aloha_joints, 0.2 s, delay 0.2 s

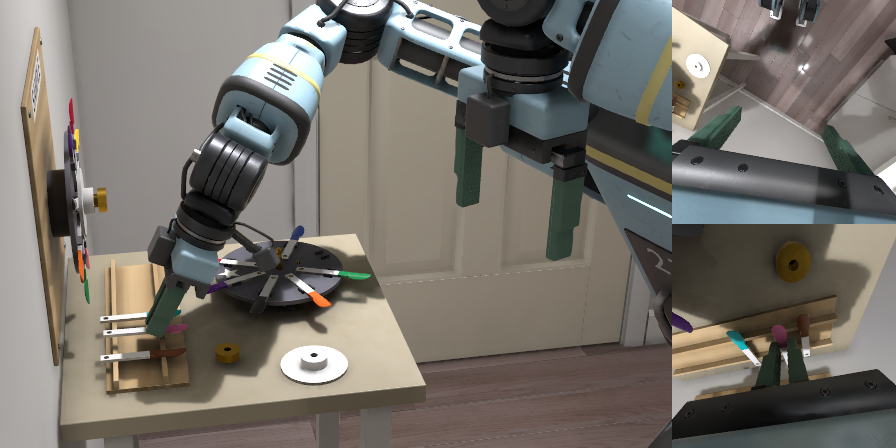R joints -24 132 42 95 84 -54 69, 635 -378 46, 42 -16 -89, 36 93 0, 11. L joints 159 16 -87 80 -58 107 -111, 475 53 322, 0 0 -100, 0 100 0, 110. Torso joints 301. Base. Camera 1056 701 735, -47 -76 -44, -85 53 0
[2.774, 0.278, -1.525, 1.388, -1.009, 1.867, -1.931, 1.00, -0.415, 2.313, 0.731, 1.665, 1.462, -0.940, 1.204, 0.10, 0.301, 0.000, 0.000, 0.000]

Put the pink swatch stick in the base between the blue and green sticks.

[2.775, 0.278, -1.525, 1.389, -1.009, 1.867, -1.930, 1.00, -0.182, 2.054, 0.685, 1.980, 1.444, -1.093, 1.110, 0.07, 0.301, 0.000, 0.000, 0.000]
